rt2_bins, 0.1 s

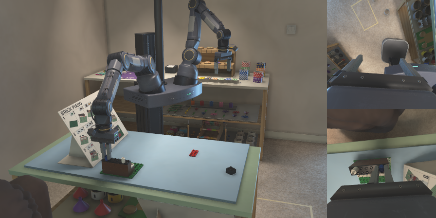R 421 -690 102, 0 0 -100, -87 -50 0, 14. L 272 265 317, 0 0 -100, 0 -100 0, 110. Base. Camera 1549 -1301 719, -73 61 -31, 65 76 -3

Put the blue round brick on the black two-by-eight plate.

0 128 128 130 128 128 128 187 128 128 128 128 128 128 0 128 128 128
